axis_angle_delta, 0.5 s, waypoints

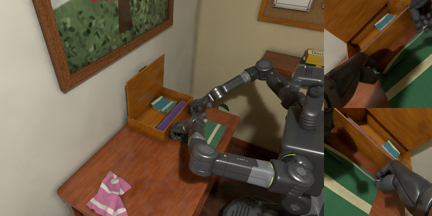R 594 -211 16, 5 4 -100, 99 9 5, 0, tips 15 39 124, 22 53 127, 4 54 125, -13 54 122, -29 56 110. L 598 0 17, 3 -7 -100, -96 28 -5, 0, tips 14 -39 124, 22 -53 126, 4 -53 125, -13 -54 122, -29 -56 110. Camera 237 894 982, 37 -69 -62, -88 -47 0

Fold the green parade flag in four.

right position: 0.6 0.0 -0.2; rotation: -0.15 -0.97 0.20 0.2; gripper: 2.9; thumb: 0.0 -1.7 -0.1; index: -0.1 1.3 -0.1; middle: 0.0 1.3 0.0; ring: 0.0 1.2 0.0; little: 0.1 1.2 0.0
left position: 0.7 -0.2 -0.1; rotation: -0.18 -0.94 0.30 0.1; gripper: 2.5; thumb: 0.1 1.2 0.0; index: 0.0 -1.5 -0.1; middle: 0.0 -1.4 -0.1; ring: 0.0 -1.3 0.0; little: 0.2 -1.3 0.0
